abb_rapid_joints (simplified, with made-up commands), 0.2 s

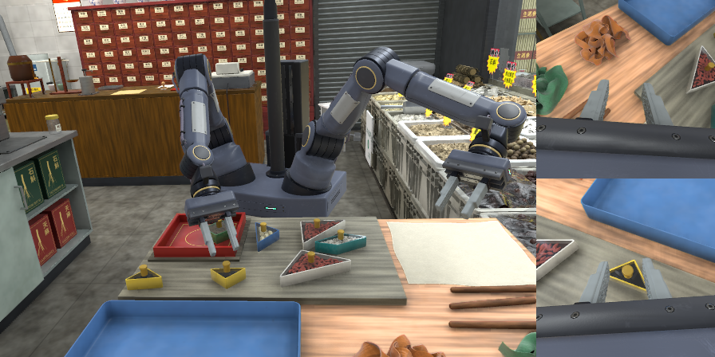R joints -37 56 -16 81 60 14 103, 613 150 101, 51 56 -66, 74 -67 0, 40. L joints 31 34 -46 64 71 85 71, 485 592 198, 73 -35 -59, -44 -90 0, 40. Torso joints 449. Camera 1281 583 538, -85 -40 -34, -41 91 -5
T_ROB_R: MoveAbsJ [-37.4,56.3,-15.9,80.8,60.2,13.8,103.3], v10, fine, tool0;
T_ROB_R: g_MoveTo 40.1;
T_ROB_L: MoveAbsJ [31.1,34.2,-46.3,63.8,71.2,84.5,71.3], v10, fine, tool0;
T_ROB_L: g_MoveTo 40.4;
Set_torso [449.2];

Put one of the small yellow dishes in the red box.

T_ROB_R: MoveAbsJ [-37.3,56.3,-15.9,80.8,60.3,13.8,103.2], v10, fine, tool0;
T_ROB_L: MoveAbsJ [30.8,34.0,-46.4,64.2,71.1,84.4,71.3], v10, fine, tool0;
